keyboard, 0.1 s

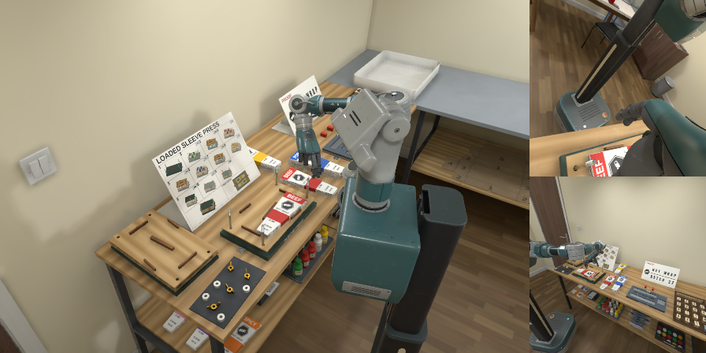R 164 860 1169, 0 100 0, 23 0 -97, 94, tips 15 -8 124, 24 101 126, 7 101 125, -10 40 65, -21 39 59. Base. Camera 1062, 0 61 79, 100 0 0

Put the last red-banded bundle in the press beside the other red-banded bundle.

> a7 f3 w7 e4 x1
